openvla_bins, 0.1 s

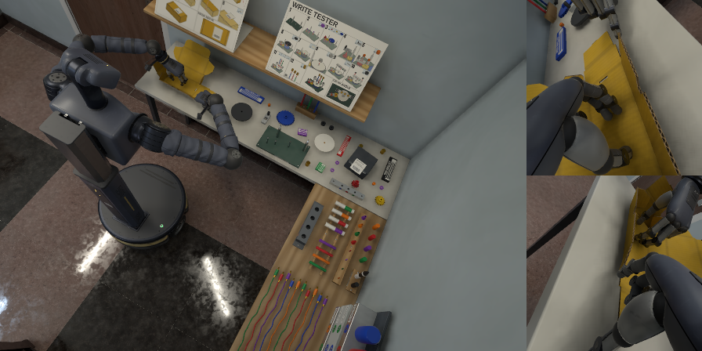R -311 -365 1787, 1 19 98, -76 -63 13, 71, tips 15 -12 123, 15 103 124, 6 43 74, -10 41 66, -22 39 59. L -467 -516 1840, -7 32 94, -92 -39 7, 42, tips 15 -18 124, 24 -75 125, 6 -75 125, -10 -40 66, -22 -39 60. Base. Camera 2324, 12 -41 -90

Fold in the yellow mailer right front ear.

128 123 128 128 126 126 192 128 128 128 128 128 128 128 128 128 128 128 128 128 128 128 128 128 128 128 128 128 138 128 128 128 128 128 128 128 128 128 128 128 128 128 128 128 128 128 128
